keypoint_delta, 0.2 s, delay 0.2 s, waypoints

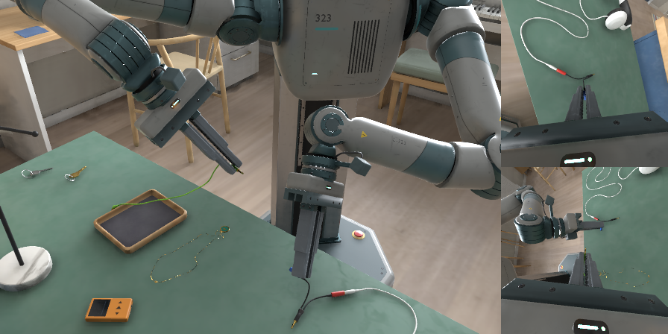R -36 443 649, 61 79 2, -65 51 -56, 5. L 89 607 555, -18 78 -60, -60 -57 -56, 8. Base. Camera 654, 0 57 82, 100 0 0

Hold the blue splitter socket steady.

R475500533495503495501498501 L471500528503503504494495495 B520509514
